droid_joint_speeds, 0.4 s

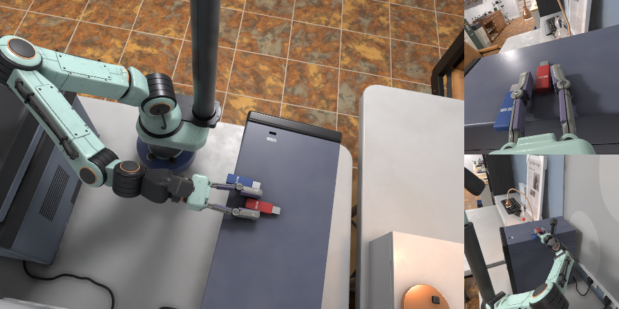R joints -114 -48 -83 130 -31 17 125, 248 235 408, -2 99 -10, 100 2 -1, 24. Camera 433 190 979, -42 0 -91, -16 98 8

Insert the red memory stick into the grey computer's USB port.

[0.00, 0.00, 0.00, 0.00, 0.00, 0.00, 0.00, 1.00]
